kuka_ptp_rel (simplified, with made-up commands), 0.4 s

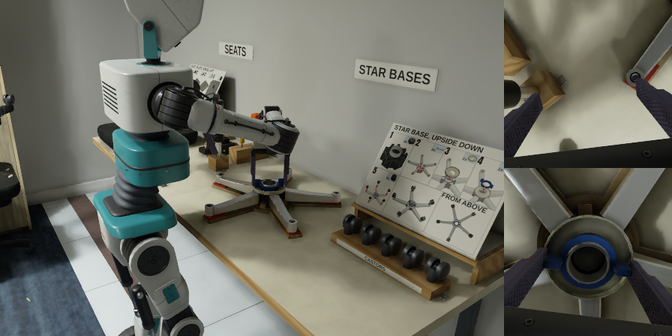R joints 70 13 -81 81 -110 90 3, 478 -28 90, 0 0 -100, 89 -45 0, 109. L joints 37 67 -44 139 53 -91 -147, 398 279 171, 40 4 -92, -41 -89 -22, 128. Torso joints 392. Base. Camera -334 -1238 692, 49 80 -35, 86 -51 1

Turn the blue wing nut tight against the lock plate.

R: PTP_REL {A1 -1.28, A2 -0.19, A3 1.65, A4 -0.12, A5 -1.45, A6 1.00, A7 19.08}
R: GRIP(98.9)
